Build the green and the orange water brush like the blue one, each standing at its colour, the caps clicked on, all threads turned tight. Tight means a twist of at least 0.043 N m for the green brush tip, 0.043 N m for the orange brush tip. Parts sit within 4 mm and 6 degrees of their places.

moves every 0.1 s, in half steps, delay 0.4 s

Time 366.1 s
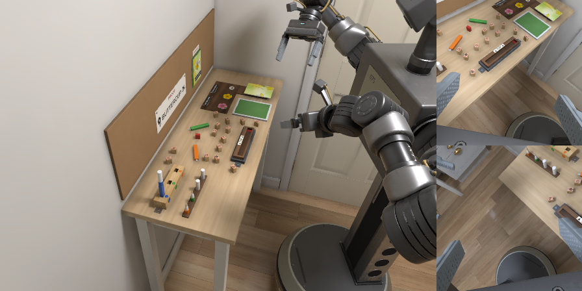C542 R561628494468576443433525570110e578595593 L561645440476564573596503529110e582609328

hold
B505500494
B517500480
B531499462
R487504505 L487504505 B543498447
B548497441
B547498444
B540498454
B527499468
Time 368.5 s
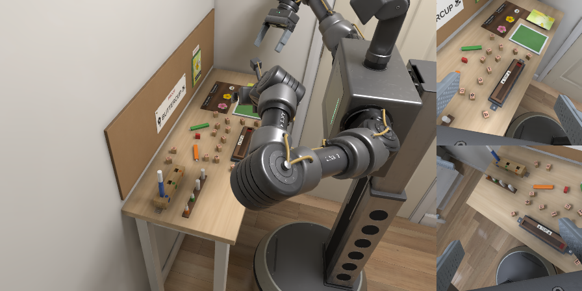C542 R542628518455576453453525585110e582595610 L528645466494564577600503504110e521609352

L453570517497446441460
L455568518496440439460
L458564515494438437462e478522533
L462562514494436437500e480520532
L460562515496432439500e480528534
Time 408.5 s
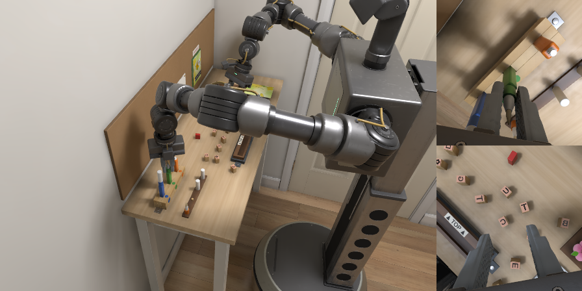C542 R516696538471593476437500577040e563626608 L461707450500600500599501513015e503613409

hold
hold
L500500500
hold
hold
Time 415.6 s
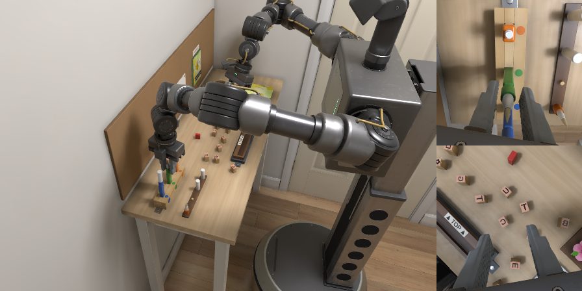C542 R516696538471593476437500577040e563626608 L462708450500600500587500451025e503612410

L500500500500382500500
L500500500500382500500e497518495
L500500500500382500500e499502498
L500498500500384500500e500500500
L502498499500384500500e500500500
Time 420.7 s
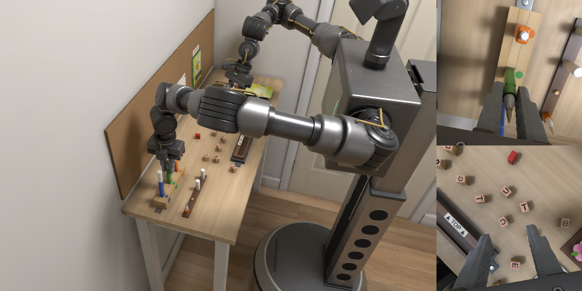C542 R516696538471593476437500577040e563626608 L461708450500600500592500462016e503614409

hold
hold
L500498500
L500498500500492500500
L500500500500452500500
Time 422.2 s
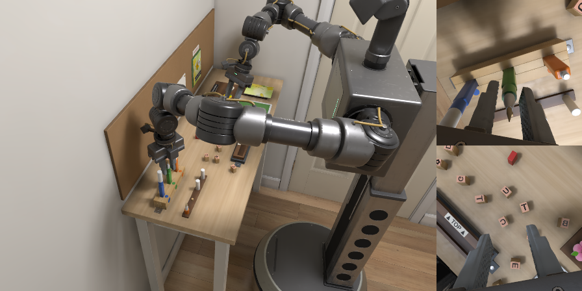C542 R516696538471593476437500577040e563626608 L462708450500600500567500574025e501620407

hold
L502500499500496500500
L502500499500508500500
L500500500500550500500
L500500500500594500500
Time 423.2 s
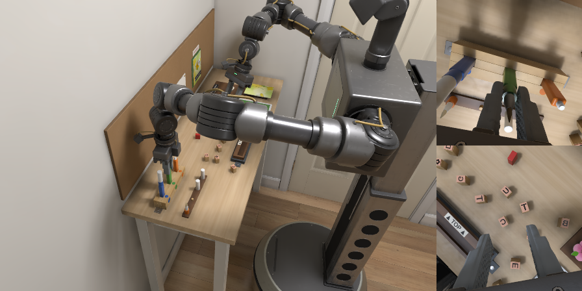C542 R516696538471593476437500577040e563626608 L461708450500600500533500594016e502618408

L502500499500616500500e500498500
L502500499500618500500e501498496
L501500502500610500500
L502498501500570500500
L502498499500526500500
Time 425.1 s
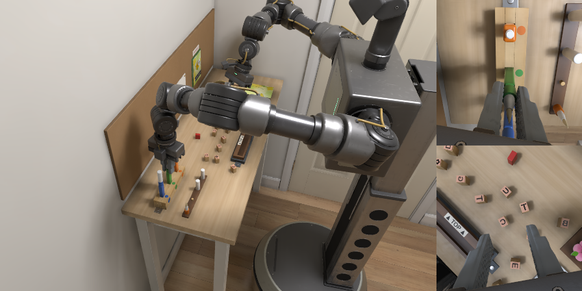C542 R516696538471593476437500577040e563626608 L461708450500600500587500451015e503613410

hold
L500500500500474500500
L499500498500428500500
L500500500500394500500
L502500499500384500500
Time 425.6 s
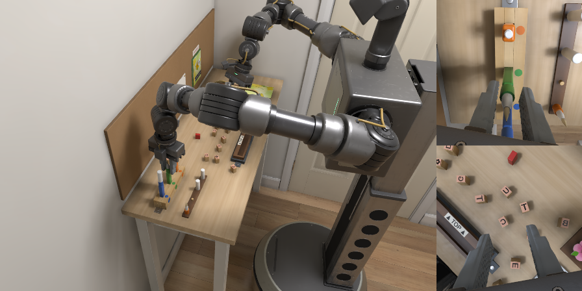C542 R516696538471593476437500577040e563626608 L462708450500600500587500451025e503613409

L500500500500382500500
L500500500500382500500e497518495
L500500500500382500500e499508496
L502500499500384500500e499504498
L500500500500382500500e500500500
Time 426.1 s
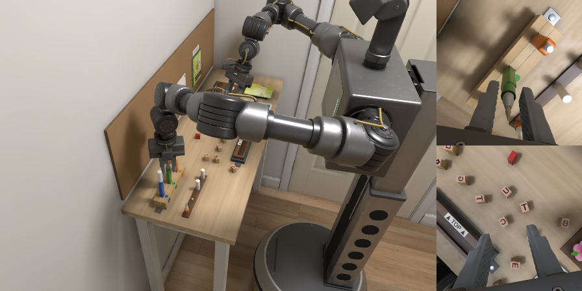C542 R516696538471593476437500577040e563626608 L462707450500600500596500528025e502617408

L500500500500384500500e500500500
L500500500500410500484
L500500500500456500500e501498502
hold
L502498499500500500500
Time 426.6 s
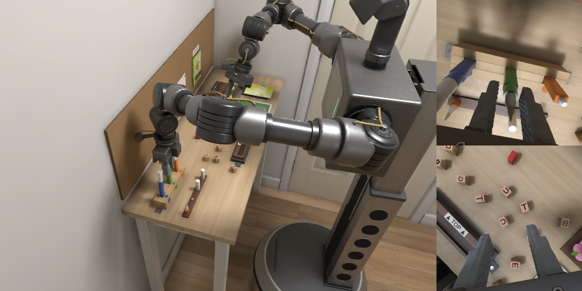C542 R516695538471593476437500577040e563626608 L461708450500600500518500598025e501620407

L502500499500526500500
L500500500500572500500
L502500499500606500500
L502500499500618500500
L500500500500620500500
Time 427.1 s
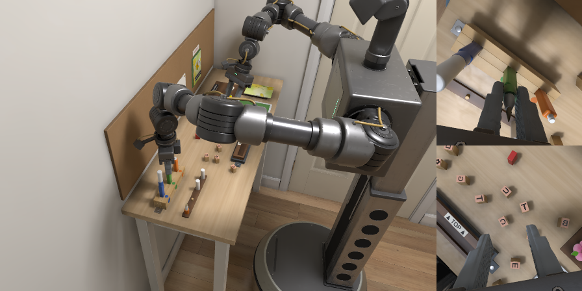C542 R516696538471593476437500577040e563626608 L462707450500600500490500600015e501619407

L500500500500618500500e504484507
L500498500500618500500e501496502
L500498500500618500500e499502498
L500500500500618500500e500500500
L502500499500620500500e501498502
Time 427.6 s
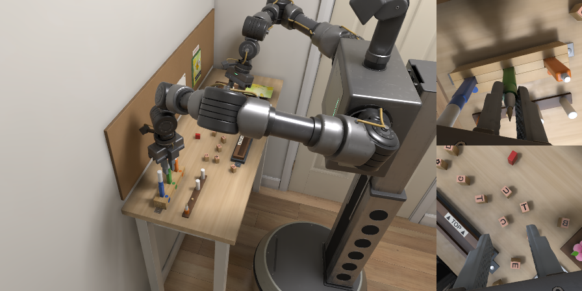C542 R516696538471593476437500577040e563626608 L462708450500600500578500563016e502614409

L502500501500592500500
L502500501500544500500
L502500499500512500500
hold
hold
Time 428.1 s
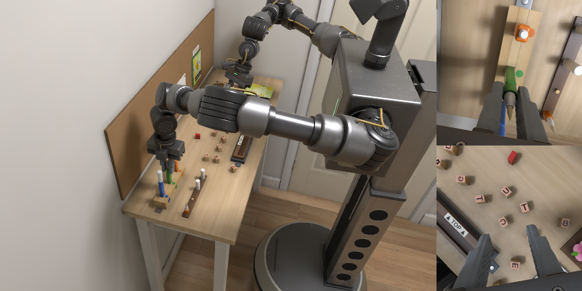C542 R516696538471593476437500577040e563626608 L461708450500600500592500461016e503614409

hold
hold
L502500499499508498500
L502500499499522498500
L502498499500532500500
L502498499500534500500
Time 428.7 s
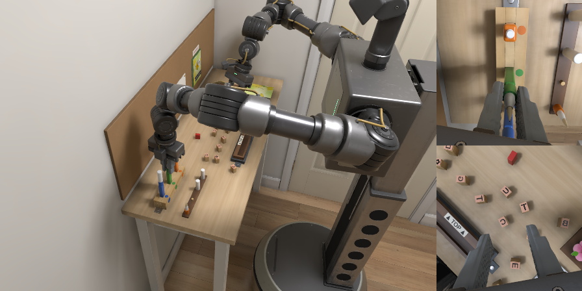C542 R516696538471593476437500577040e563626608 L461708450499600500587500452015e503613409

L502498499500528500500
hold
hold
hold
L501500498500500500519
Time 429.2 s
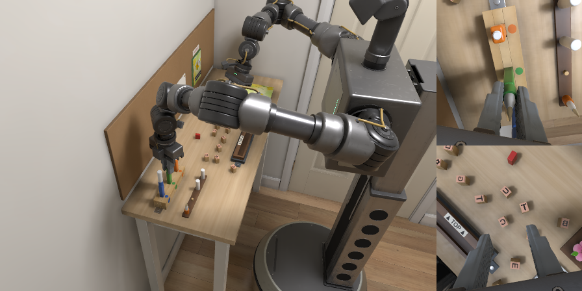C542 R516696538471593476437500577040e563626608 L461708450500600500574500433015e503612410

hold
hold
hold
hold
hold
L501484502
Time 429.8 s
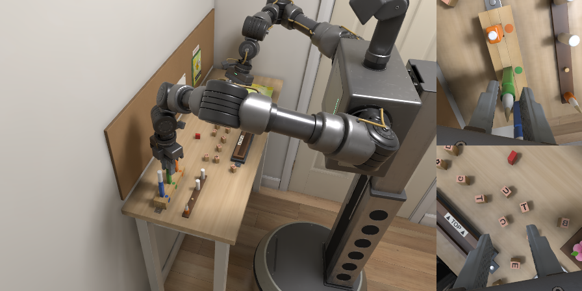C542 R516696538471593476437500577040e563626608 L461708450500600500572500431033e503611410

L501456502
L502438499500478500500
L502436499500436500500
L503444497500406500500
L504454491500396500500
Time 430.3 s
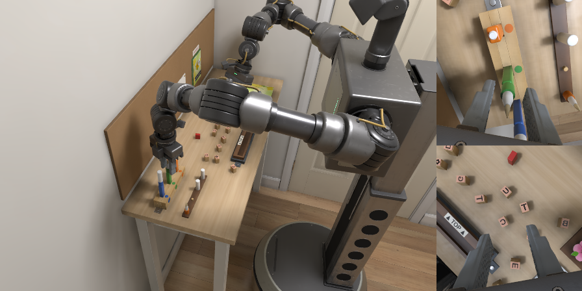C542 R516696538471593476437500577040e563626608 L461705450500600500572500431034e504611410

L508464483500392500500
L514478476500392500500e503492466
L520490472500394500500e505490464
L519498470502392499500e504494460
L519506470502392499500e504498460
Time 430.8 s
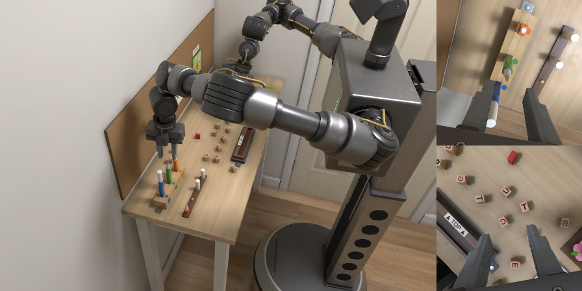C542 R516696538471593476437500577040e563626608 L462690449500600500600500495034e505605407

L518512473500392500500e503502464
L518514473500392500500e501510465
L516516475500392500500e502508468
L516518475500392500500e501512471
L514518476500394500500e501512471
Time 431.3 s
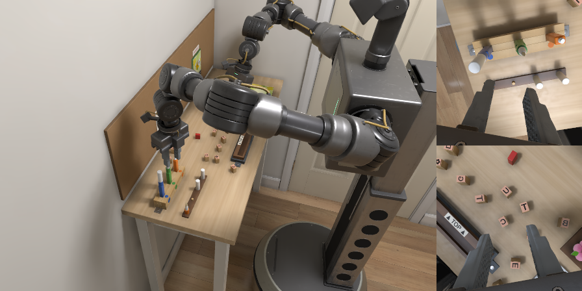C542 R516696538471593476437500577040e563626608 L467689441500600500558500581034e506603397

L515520478502394499500e502510475
L515520479502394499500e501516473
L515522478499392498500e501518473
L515524478499390498500e501514479
L513526480500392500500e502514477
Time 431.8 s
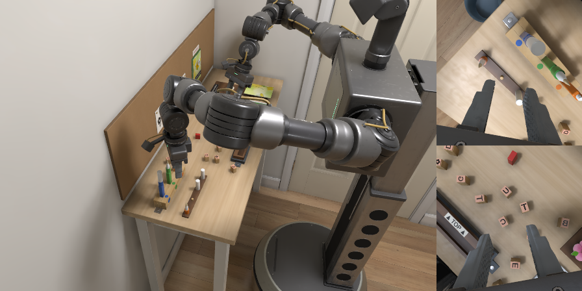C542 R516696538471593476437500577040e563626608 L471694434499600500462500593034e507606388

L513526480500394500500
L513530480500392500500
L511532480500392500500e501518481
L512536482500394500500e500516485
L510538485500394500500e499528482
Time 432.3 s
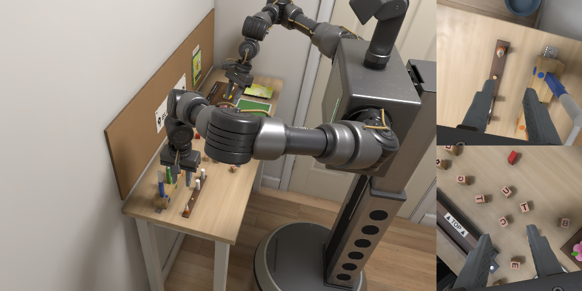C542 R516696538471593476437500577040e563626608 L475700429500600500402500518034e507610381

L508540490500408500500e496538486
L504538493500430500500e496534493
L503526497500456500500e497522497
L502512499500480500500
hold
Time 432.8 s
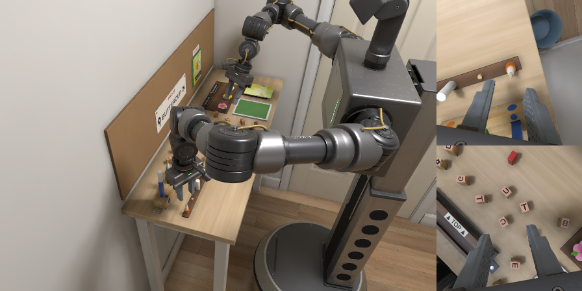C542 R516696538471593476437500577040e563626608 L478710424500600500431500428034e507617376

hold
hold
hold
hold
L500500500
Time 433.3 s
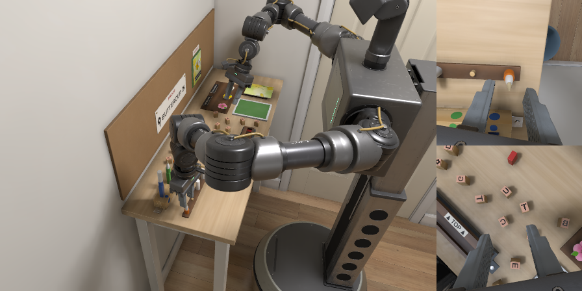C542 R516696538471593476437500577040e563626608 L478715423500600500454500411034e506622375

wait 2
L498520501500500500496
L498540501
L498552501
L498554501502500499500
L500544500
L499532498
L500516500
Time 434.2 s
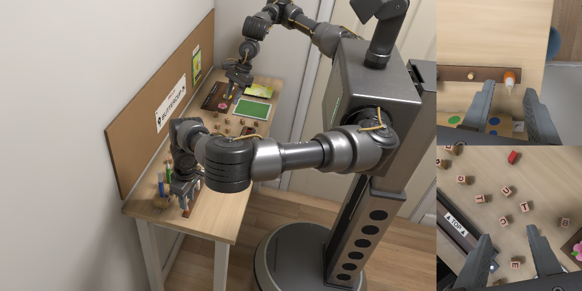C542 R516696538471593476437500577040e563626608 L478719423500600499453500412030e506625375

hold
hold
L500498500500500500479
hold
hold
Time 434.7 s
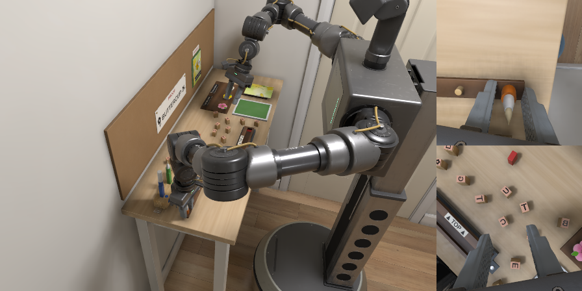C542 R516696538471593476437500577040e563626608 L478729423501600500453500412030e505632376

hold
hold
hold
hold
hold
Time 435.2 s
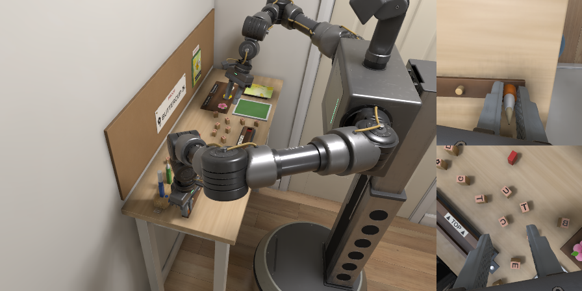C542 R516696538471593476437500577040e563626608 L478729423501600500453500412015e505632376

L500472500
L499440502e505458495
L497410513e505440503
L494392531e504426522
L487390551e502414547
L480400567498498501500e499422568
L474416583e498436587
L472432596500500500500e501444605
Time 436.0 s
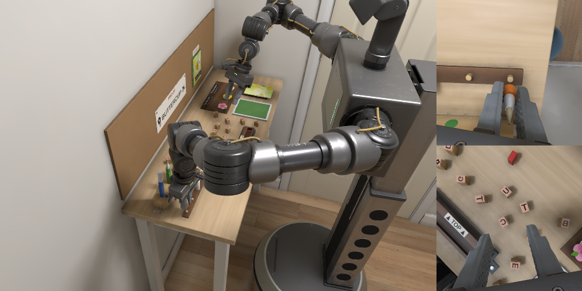C542 R516696538471593476437500577040e563626608 L477718425500600501453501412015e505625376

L470458605e499468616
L470486605e497496615
L473524588
L479554563501500502500
L489566536
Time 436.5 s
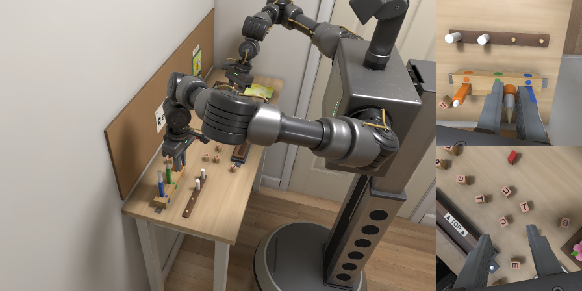C542 R516696538471593476437500577040e563626608 L472693444500600500454500411015e506605396

L495558514
L499534502
L500512500
hold
hold
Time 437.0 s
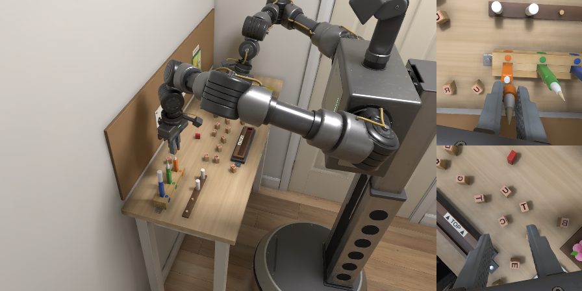C542 R516696538471593476437500577040e563626608 L466700464500600500454500411015e504612419

L501504498
L501508498
L500510500
L500510500
L500510500
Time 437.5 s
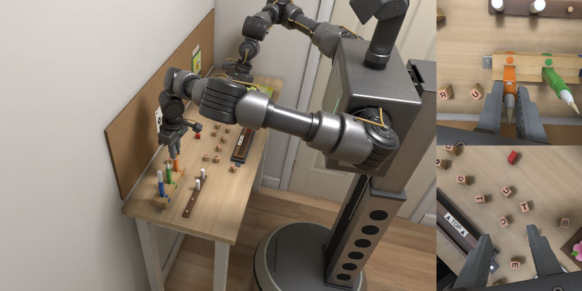C542 R516696538471593476437500577040e563626608 L466704465500600500454500411015e503615419

L502510499500508500500
L502506499500548500500
L502504499500592500500
L500504500499614498500
L500504500498620499500e504490509
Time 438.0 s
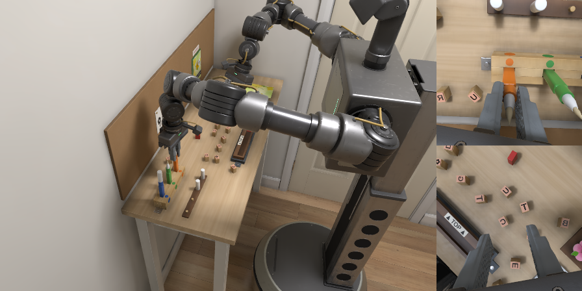C542 R516696538471593476437500577040e563626608 L466707465500600500454500411015e503617419

L500504500500620500500
L500504500500620500500e500502500
L500504500500620500500
L500504500500618500500e499502498
L502504499500620500500e497506497
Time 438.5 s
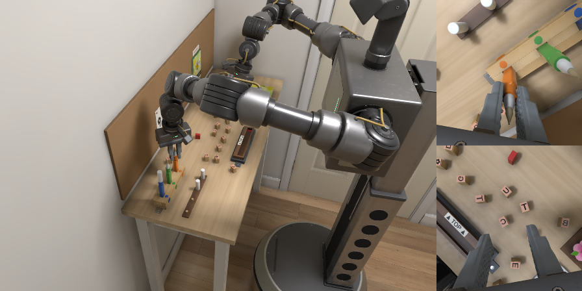C542 R516696538471593476437500577040e563626608 L466707465500600500405500469015e504614421

L500504500500618500500e497508497
L500504500500620500500
L500504500500620500500e501498504
L502504499500618500500e499502498
L500504500500618500500e499504496
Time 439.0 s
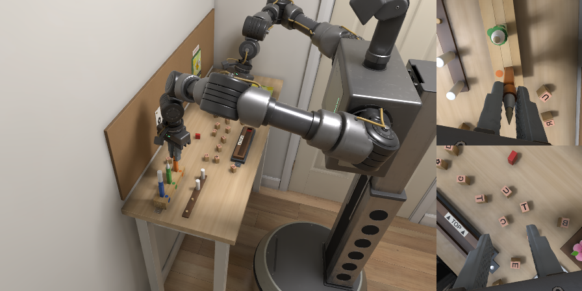C542 R516695538471593476437500577040e563626608 L466707465500600500430500571015e504613421

L500504500500620500500e498506501
L500504500500620500500e499502498
L500504500500618500500e500500500
L500502500500620500500e499502498
L500502500500618500500e499502498
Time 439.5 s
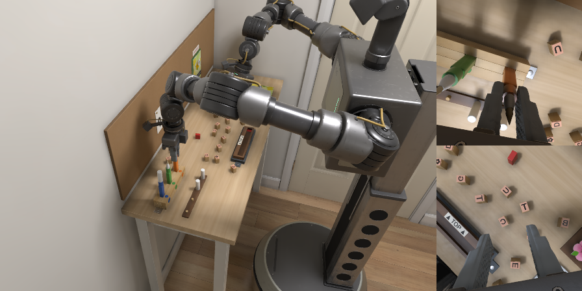C542 R516696538471593476437500577040e563626608 L466707465500600500531500595015e504613421

L500502500500618500500e499502498
L500502500500620500500e501500502
L500502500500610500500e499504502
L500502500500568500500
L500502500500526500500
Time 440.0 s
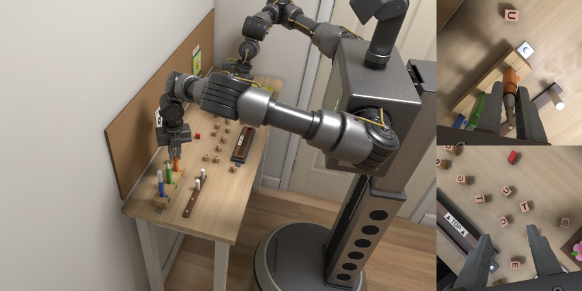C542 R516696538471593476437500577040e563626608 L466707465500600500599500515015e504613421

hold
hold
L500502500500498500510
hold
hold
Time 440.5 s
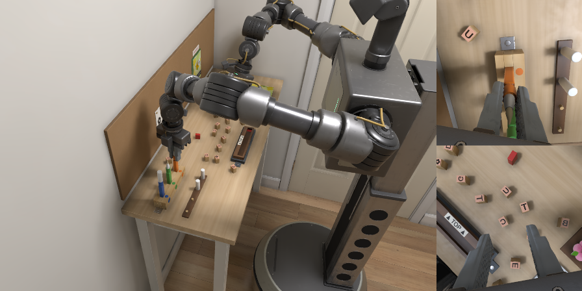C542 R516696538471593476437500577040e563626608 L466707465500600500582500443015e504613421

hold
L502500499500492500500
L502500499500452500500
L500500500500408500500
L500500500500386500500
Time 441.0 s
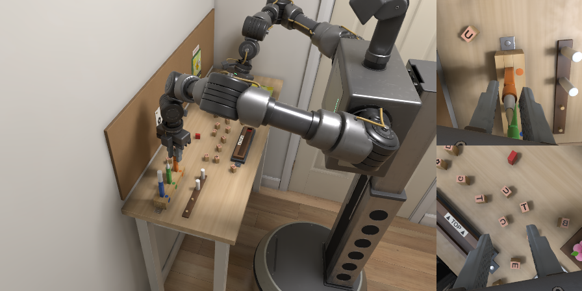C542 R516696538471593476437500577040e563626608 L466707465500600500582500443025e504613421

L500500500500382500500
L499500498500382500500e496518493
L499498498500382500500e498508494
L500498500500382500500e499502498
L500500500500382500500e501496502
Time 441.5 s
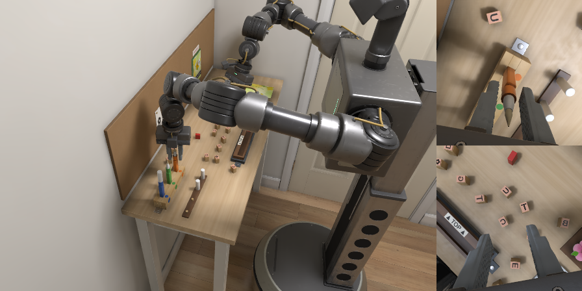C542 R516696538471593476437500577040e563626608 L466708465500600500600500508025e503617420

L501500502500382500500e501498502
L500498500500384500500e500500500
L500500500500384500500e500500500
L500500500500384500500e500500500
L502500499500382500500e500500500
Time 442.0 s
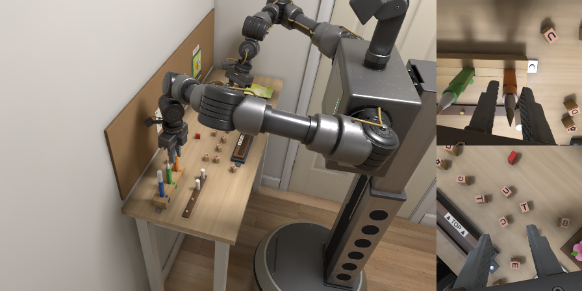C542 R516696538471593476437500577040e563626608 L466707465500600500538500593025e502619419

L502498499500380500500e500500500
L500498500500382500500e501498502
L500500500500382500500e501498502
L500500500500382500500e501500502
L499500498500382500500e500502500
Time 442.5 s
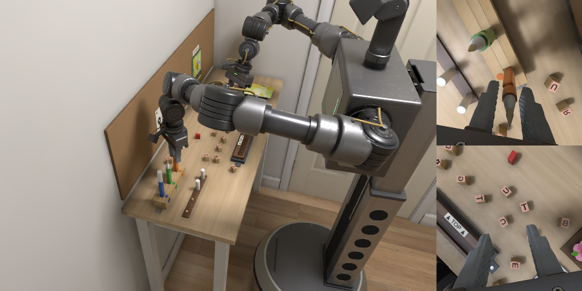C542 R516696538471593476437500577040e563626608 L466707465500600500435500576025e502619419

L500500500500382500500e500502500
L500500500500384500500e500500500
L500500500500382500500e501500502
L500498500500390500484
L502498499500432500500
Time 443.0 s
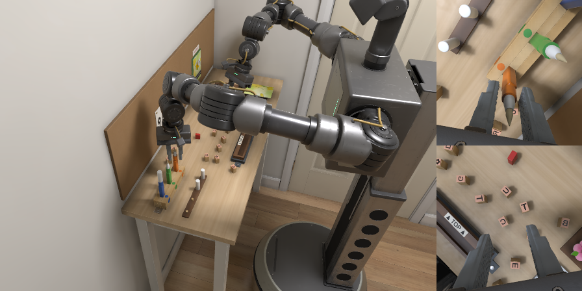C542 R516696538471593476437500577040e563626608 L466707465500600500403500476025e502619419

hold
L500502500500496500500
L500502500500508500500
L500502500500550500500e503484503
L500502500500594500500
